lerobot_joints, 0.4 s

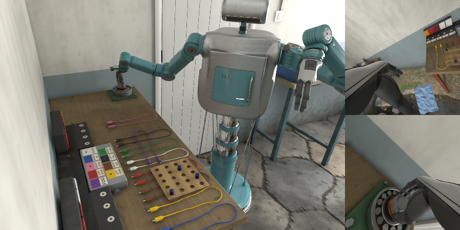R joints -22 33 73 94 2 -102 69, 27 -742 931, 1 0 -100, -71 -71 -1, 44, tips 10 16 124, 22 73 125, 6 77 126. L joints 83 50 -42 113 65 -107 46, 489 264 1215, 0 0 -100, -100 0 0, 96, tips 15 12 123, 21 -106 124, 4 -106 125. Torso joints 355. Base. Camera 1377 137 1578, -82 -30 -49, -36 93 3
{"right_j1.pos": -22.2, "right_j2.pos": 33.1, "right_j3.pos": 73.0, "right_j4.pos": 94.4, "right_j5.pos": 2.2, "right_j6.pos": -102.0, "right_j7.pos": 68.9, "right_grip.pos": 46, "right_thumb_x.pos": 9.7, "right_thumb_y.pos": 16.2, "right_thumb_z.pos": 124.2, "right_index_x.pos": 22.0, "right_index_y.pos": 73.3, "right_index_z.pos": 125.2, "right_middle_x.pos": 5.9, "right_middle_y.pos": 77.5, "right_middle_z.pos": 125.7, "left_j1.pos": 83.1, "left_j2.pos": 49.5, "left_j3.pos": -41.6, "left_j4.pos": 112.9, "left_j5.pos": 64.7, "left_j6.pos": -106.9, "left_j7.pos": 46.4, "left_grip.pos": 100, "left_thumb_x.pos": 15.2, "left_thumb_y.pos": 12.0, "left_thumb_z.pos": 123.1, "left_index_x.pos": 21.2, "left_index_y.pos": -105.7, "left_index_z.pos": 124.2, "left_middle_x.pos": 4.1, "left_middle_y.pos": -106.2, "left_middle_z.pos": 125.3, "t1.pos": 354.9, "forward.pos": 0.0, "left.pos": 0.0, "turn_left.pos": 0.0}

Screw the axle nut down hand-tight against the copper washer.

{"right_j1.pos": -20.5, "right_j2.pos": 34.3, "right_j3.pos": 72.3, "right_j4.pos": 92.7, "right_j5.pos": 0.1, "right_j6.pos": -105.0, "right_j7.pos": 72.0, "right_grip.pos": 30, "right_thumb_x.pos": 26.7, "right_thumb_y.pos": 53.2, "right_thumb_z.pos": 113.2, "right_index_x.pos": 20.1, "right_index_y.pos": 51.4, "right_index_z.pos": 119.4, "right_middle_x.pos": 3.9, "right_middle_y.pos": 60.5, "right_middle_z.pos": 120.7, "left_j1.pos": 83.1, "left_j2.pos": 49.6, "left_j3.pos": -41.6, "left_j4.pos": 112.9, "left_j5.pos": 64.7, "left_j6.pos": -106.8, "left_j7.pos": 46.4, "left_grip.pos": 100, "left_thumb_x.pos": 15.2, "left_thumb_y.pos": 12.0, "left_thumb_z.pos": 123.1, "left_index_x.pos": 21.2, "left_index_y.pos": -105.7, "left_index_z.pos": 124.2, "left_middle_x.pos": 4.1, "left_middle_y.pos": -106.2, "left_middle_z.pos": 125.3, "t1.pos": 354.9, "forward.pos": -0.1, "left.pos": -0.1, "turn_left.pos": 0.0}
